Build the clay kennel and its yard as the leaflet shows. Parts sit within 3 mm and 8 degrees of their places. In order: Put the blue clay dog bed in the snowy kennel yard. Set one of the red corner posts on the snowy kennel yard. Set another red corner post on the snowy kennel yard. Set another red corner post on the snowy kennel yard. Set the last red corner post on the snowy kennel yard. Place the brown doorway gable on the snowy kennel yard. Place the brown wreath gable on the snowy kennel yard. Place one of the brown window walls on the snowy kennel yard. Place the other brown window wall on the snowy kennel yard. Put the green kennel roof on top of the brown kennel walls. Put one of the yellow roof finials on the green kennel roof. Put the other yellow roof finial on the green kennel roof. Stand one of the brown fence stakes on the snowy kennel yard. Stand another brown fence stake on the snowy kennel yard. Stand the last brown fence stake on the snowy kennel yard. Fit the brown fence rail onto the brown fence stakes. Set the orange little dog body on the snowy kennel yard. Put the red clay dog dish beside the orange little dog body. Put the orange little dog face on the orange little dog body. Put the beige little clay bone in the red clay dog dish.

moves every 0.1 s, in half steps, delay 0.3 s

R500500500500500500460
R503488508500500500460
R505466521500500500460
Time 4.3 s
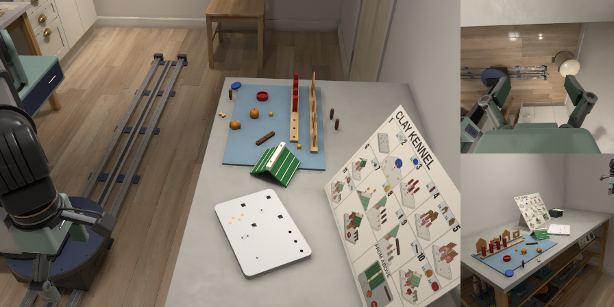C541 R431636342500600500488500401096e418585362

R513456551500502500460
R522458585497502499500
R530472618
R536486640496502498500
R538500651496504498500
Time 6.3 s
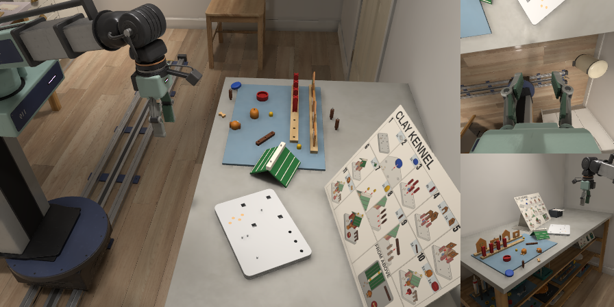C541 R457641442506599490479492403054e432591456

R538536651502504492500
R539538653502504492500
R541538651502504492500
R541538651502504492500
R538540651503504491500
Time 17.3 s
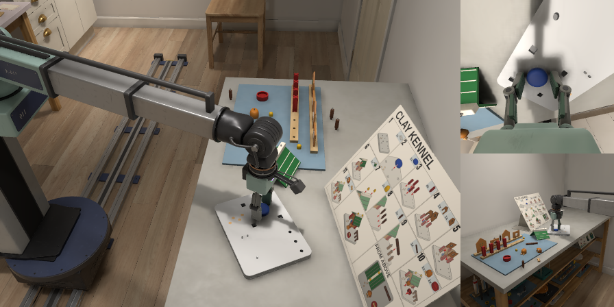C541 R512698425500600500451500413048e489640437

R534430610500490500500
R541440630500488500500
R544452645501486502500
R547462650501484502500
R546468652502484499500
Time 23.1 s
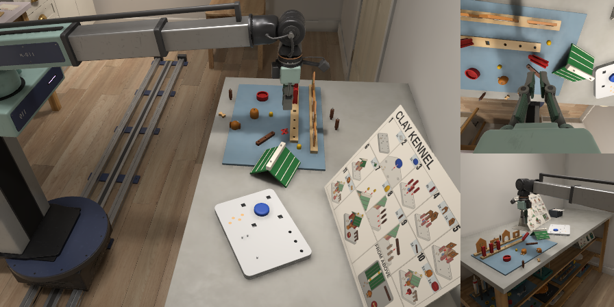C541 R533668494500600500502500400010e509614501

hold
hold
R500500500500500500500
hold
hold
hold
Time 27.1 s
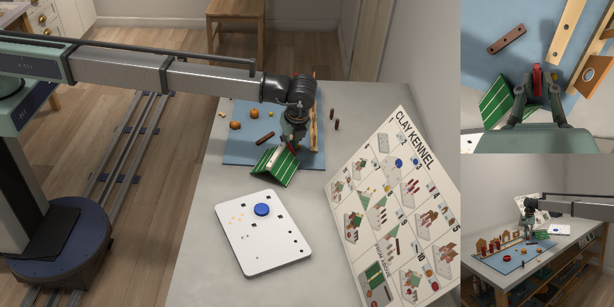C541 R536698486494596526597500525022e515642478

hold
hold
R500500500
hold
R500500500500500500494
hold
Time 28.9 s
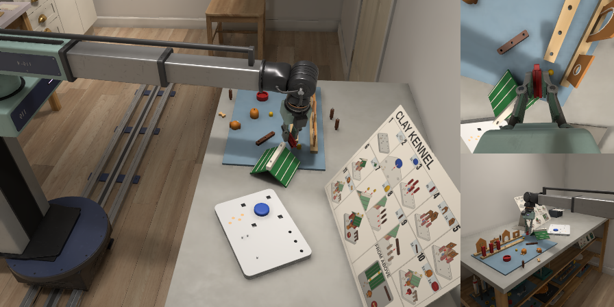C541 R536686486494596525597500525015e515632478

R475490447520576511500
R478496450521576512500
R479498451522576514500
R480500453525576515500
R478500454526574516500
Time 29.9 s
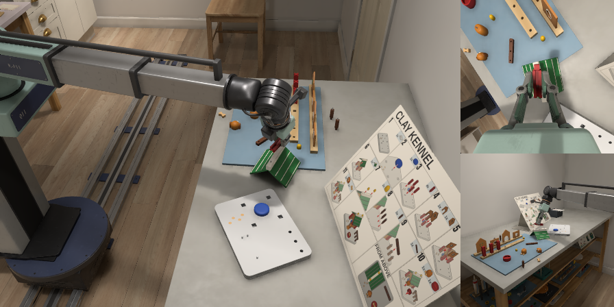C541 R526676466516587547572522434015e494628449

R482504459535570522500
R482504459537570523500
R482504459540570523500
R482506459543568524500
R483506461544566525500
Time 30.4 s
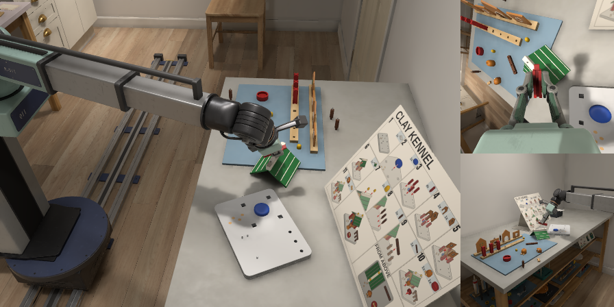C541 R522677457531578554525549416015e482633438

R482506459546564524500
R483504458546564524500
R483506458549564525500
R482506459551562525500
R482508459553562524500
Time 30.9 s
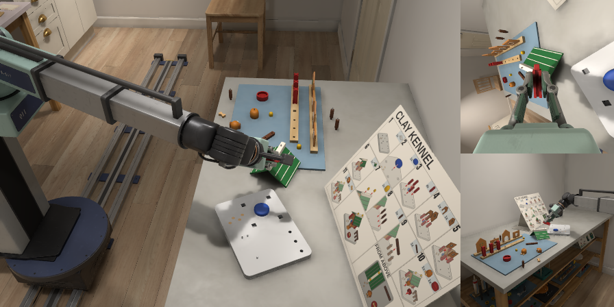C541 R519678449547567558475572436015e471639429

R481506458555560523500
R482508456557558524500
R481508455559556522500
R481508455560554524500
R480510453562554523500
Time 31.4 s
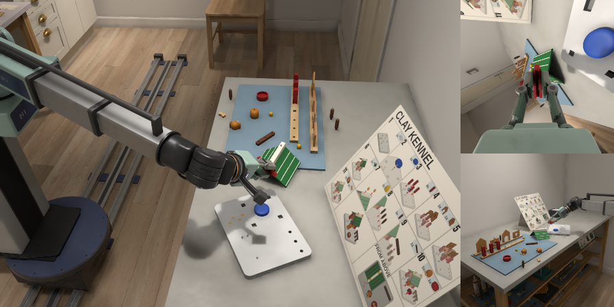C541 R515680440562555556442580485015e459646423

R480512453564552522500
R479514451564552519500
R478514450566550518500
R475518447567548517500
R476522444569548516500
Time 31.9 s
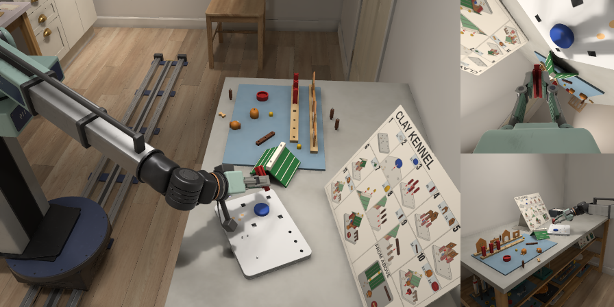C541 R511681431574544551435565538015e448654417

R475530442568544514500
R475536447564540512500
R481542458547528509500
R488540472528518505500
R495528489512508504500
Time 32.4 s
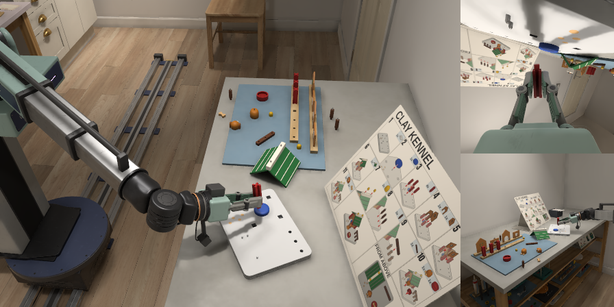C541 R506686419587531539453522586015e438664413

hold
R500504500
hold
hold
R500502500
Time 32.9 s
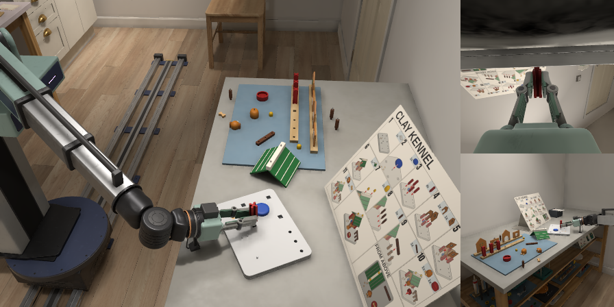C541 R503693413590526533465500594015e434672411

R502504499500498500500
R502508499
R503510498
R502508499
hold
hold
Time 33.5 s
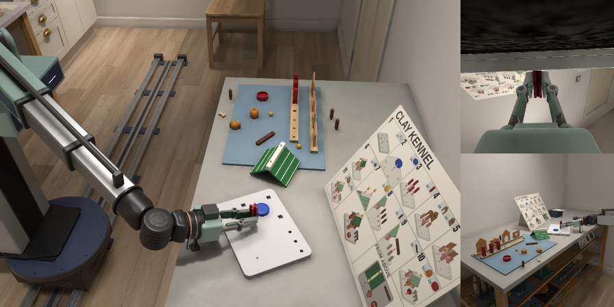C541 R503694413590527534465500594015e434673410

hold
hold
hold
hold
R501500502
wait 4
R497500499
hold
hold
R500500500
hold
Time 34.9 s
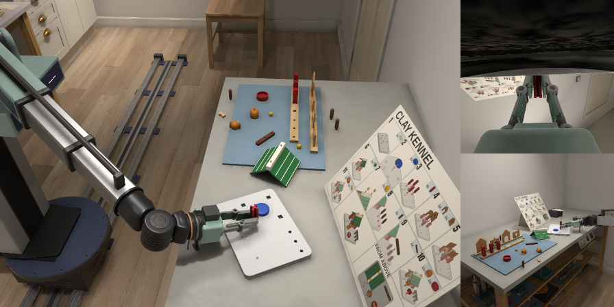C541 R503694413590527534465500594015e434674410

hold
R500502500
R500504500
hold
R500506500
hold
R500506500
R500508500500498500500
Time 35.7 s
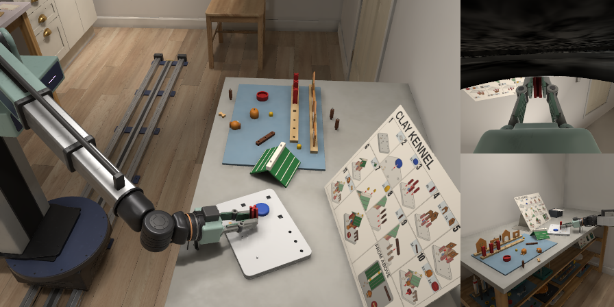C541 R503695413590527534465500594015e434674410

R500500500500500500500
hold
hold
hold
hold
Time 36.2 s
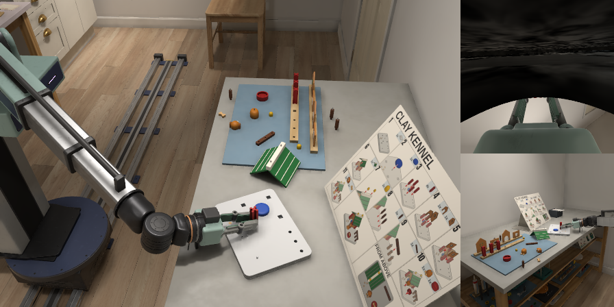C541 R503696413590526534464500593015e434675410

hold
R500496500500498500500
R500492500
R500492500
R500494500
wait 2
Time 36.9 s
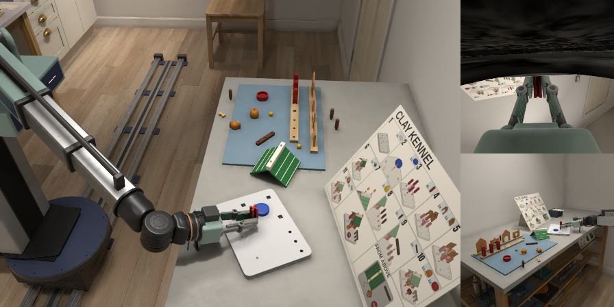C541 R503694413590526535464500593015e434674410

hold
hold
R501502502500502500500
R503504501
hold
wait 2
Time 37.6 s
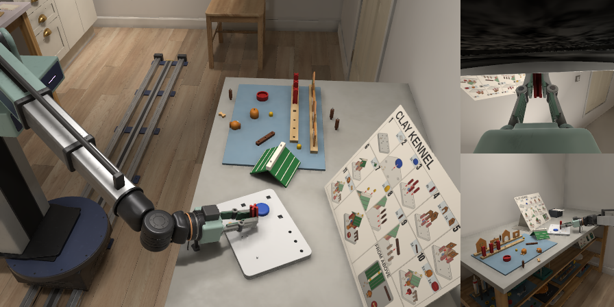C541 R503694413590526535464500593015e434673410

hold
hold
hold
hold
R499500498
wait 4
R499500503
hold
hold
R500500500
hold
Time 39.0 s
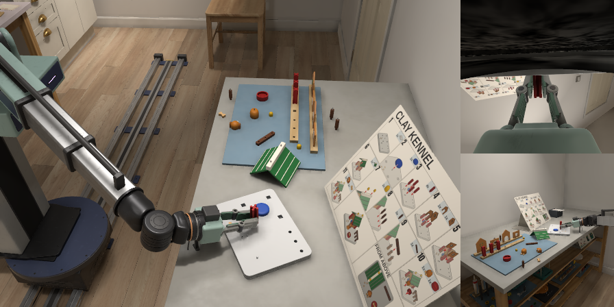C541 R504694413590526534465500594015e434674410

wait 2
R500502500
R500504500
R500506500
R500506500
R500506500
R500506500
R500508500
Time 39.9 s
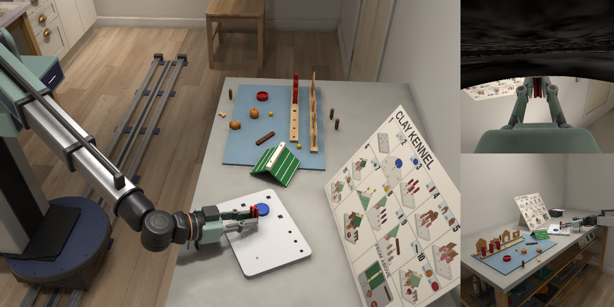C541 R504695413590526534465500594015e434674410

R500508500
R500508500
R500506500
R500504500
hold
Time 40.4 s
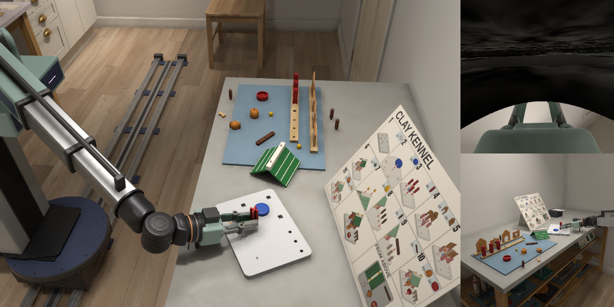C541 R504696413590526534465500594015e434676410

R500502500
hold
hold
R500502500500500500510
R500502500500500500508
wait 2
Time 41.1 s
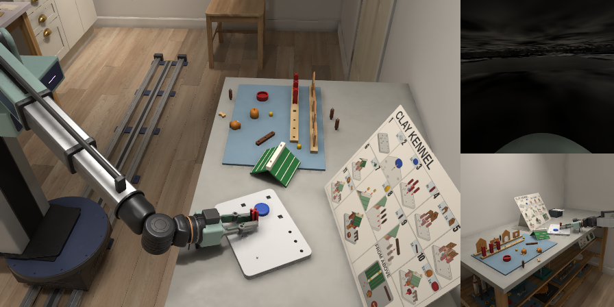C541 R504697413590526534465500594015e434677410

hold
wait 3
R477490491
R458476485
R458438485
R479404498498498501506
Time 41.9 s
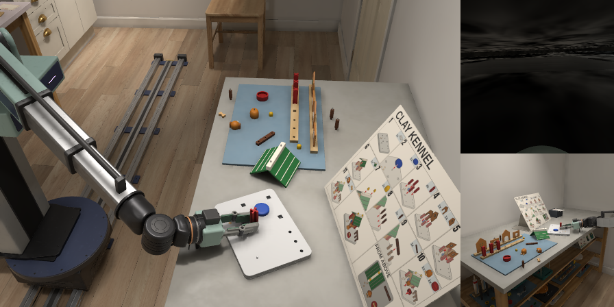C541 R504698413590526534465500594024e434677410

R508392540495490506500
R531402583491480511500
R544428625487470516500
R551450642483462521500
R553468651478458525500
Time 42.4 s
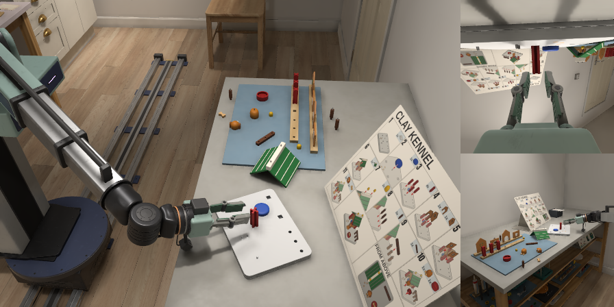C541 R498684412590527535463501593030e430664410

R554476652475456527500
R552482654472454529500
R552486654470454530500
R554488652467454530500
R554492652464454529500
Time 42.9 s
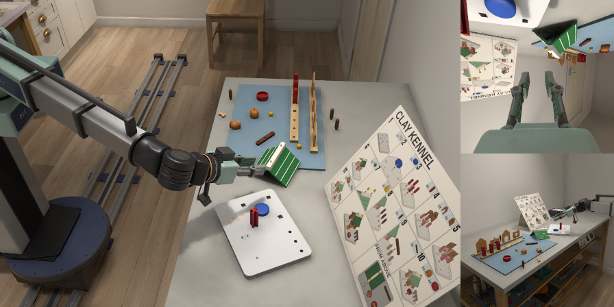C541 R509673441572546552440504580030e448645427

R553492651461456532500
R553494651458458531500
R553496651456462528500
R554498650457464525500
R554498650455468523500
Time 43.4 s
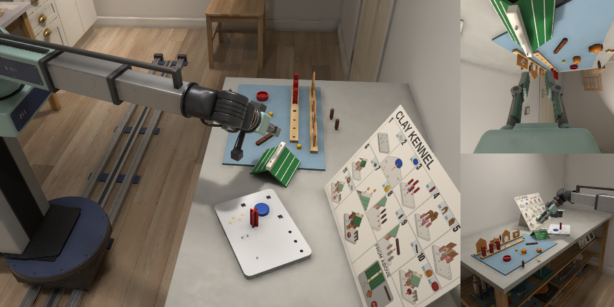C541 R520671474540573556416505554030e475630452

R554500650456472521500
R555504651455474516500
R554506650456478513500
R555512644459480511500
R553518638462484509500
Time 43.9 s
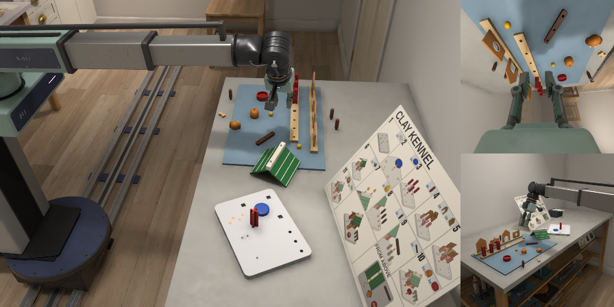C541 R532670506512593535404501530030e501619490

R547526621470488506500
R539534602475490503500
R526542570
R515544543491496501500
R505534518
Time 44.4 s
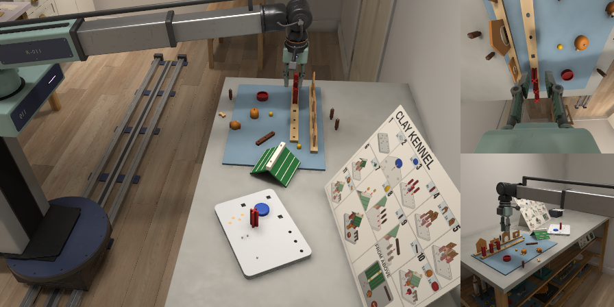C541 R543673536500600507401499516030e518618531

R501518509
hold
hold
hold
R502514499
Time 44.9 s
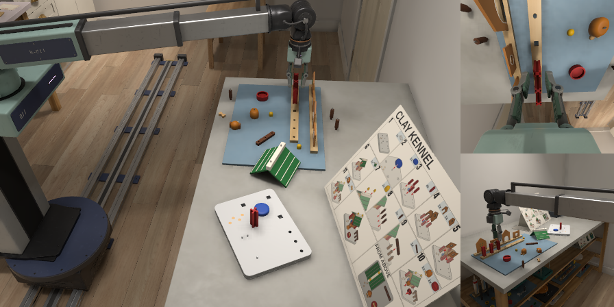C541 R547681545499600500401499513030e522625544

R502528499
R502538499
R500538500
R500530500
R500522500
hold
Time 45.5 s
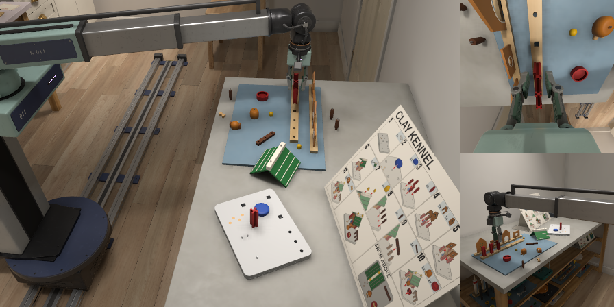C541 R547684545499600500401499513030e522628544

hold
hold
R500500500500500500480
hold
hold
hold
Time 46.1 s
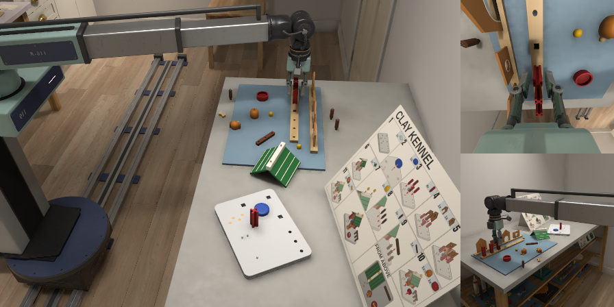C541 R547689545499600500401499513030e522632544

hold
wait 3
R500474500
R499448496
R494422477
R490414451500496500500
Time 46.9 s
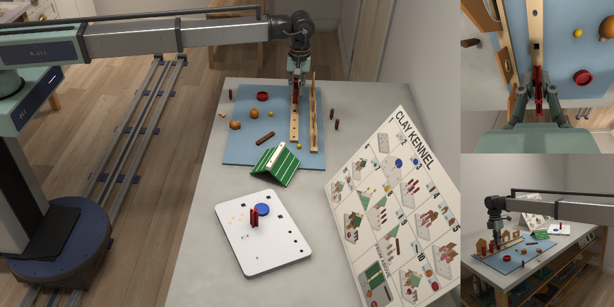C541 R547688545499600500401499513016e522632544

R484424414500492500500
R479440381500488500500
R474460360500486500500
R473472351500484500500
R472482349500484500500
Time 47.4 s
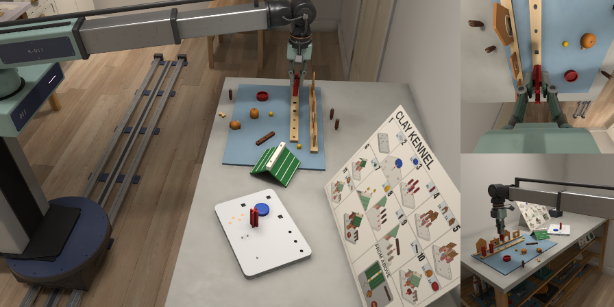C541 R545673536500600500401500510016e521619537

R472490347500482500500
R472496347500482500500
R471498345500480500500
R472500347499480498500
R472502347499480498500
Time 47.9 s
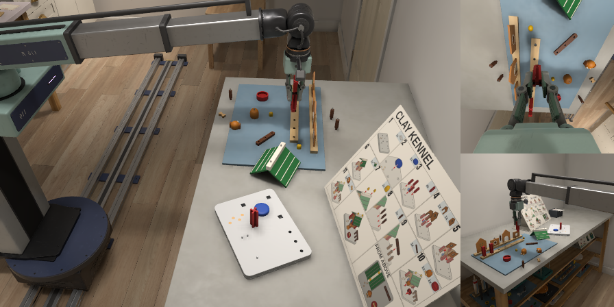C541 R539668504500600501400500498016e515614510

R472504347499480498500
R471508348500480500500
R471510348498480501500
R471514348498482501500
R474520348498482501500
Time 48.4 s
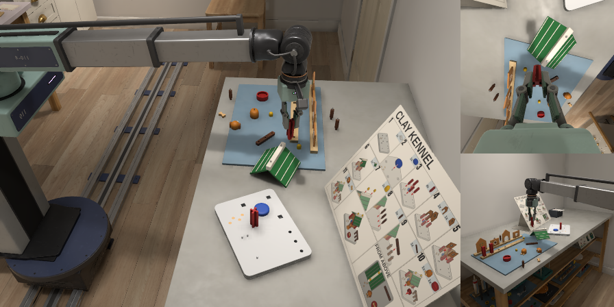C541 R533668472500600501401501483016e509614480

R473526351500484500500
R474532360500486500500
R476536373500488500500
R480544397499490498500
R484550421
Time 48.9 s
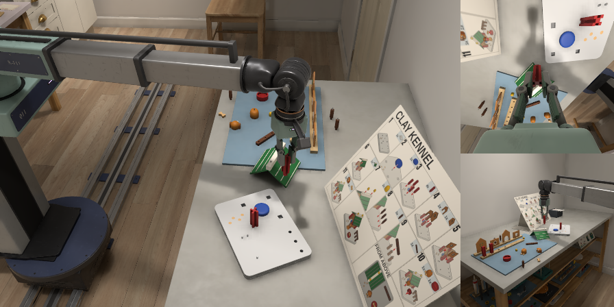C541 R527672439500600501404500470016e505617451

R490550451
R495544475498498501500
R499528491
hold
hold
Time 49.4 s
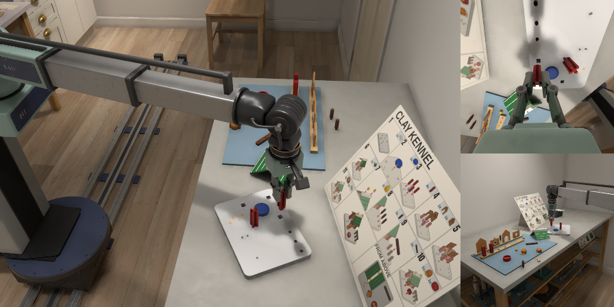C541 R524682421501600501406501465016e501625432

R500502500
hold
hold
R500502500
R500506500
R498508501
